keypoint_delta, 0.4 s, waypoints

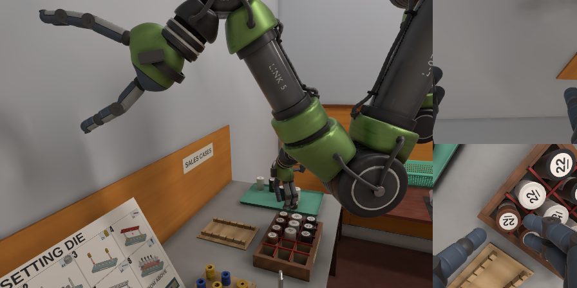R 211 491 920, 1 100 -2, 33 -3 -95, 40, tips 0 -29 146, 12 28 146, -12 28 146. L -198 4 408, -99 13 -3, 13 99 0, 126, tips 0 75 145, 12 -74 147, -12 -74 147. Base. Camera 604, -2 28 96, 100 6 0

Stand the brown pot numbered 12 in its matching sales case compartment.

R576516642498499501495502509t500500500i500500500m500500500 L500500500500500500499500500 B500500500
